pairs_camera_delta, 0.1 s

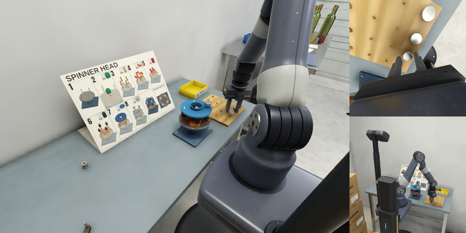R 275 -31 838, -3 80 60, 100 2 3, 34. Base. Camera 1314, 3 -80 -60

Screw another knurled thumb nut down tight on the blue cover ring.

position x=+0 y=+6 z=+5 rotation rx=+0.0 ry=+0.0 rz=+0.1 | base forward=+0 left=+0 turn_left=+0.0
